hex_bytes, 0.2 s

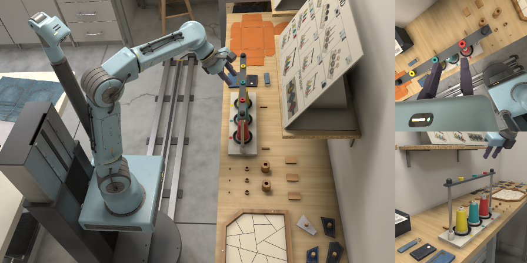R 21 862 928, 55 80 -25, -40 0 -91, 36. Base. Camera 1169, -8 77 64, 100 10 0

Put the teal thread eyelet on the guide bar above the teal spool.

done
